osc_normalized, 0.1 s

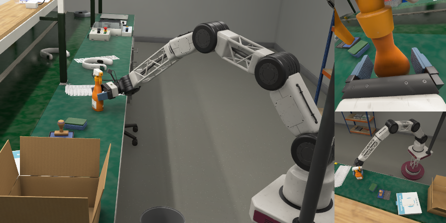R 1151 166 91, 37 91 -17, 93 -37 0, 94. Camera -471 1486 890, 60 -70 -39, -74 -67 6

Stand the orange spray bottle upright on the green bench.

[-0.026, -0.065, 0.011, 0.000, 0.000, 0.000, -0.99]
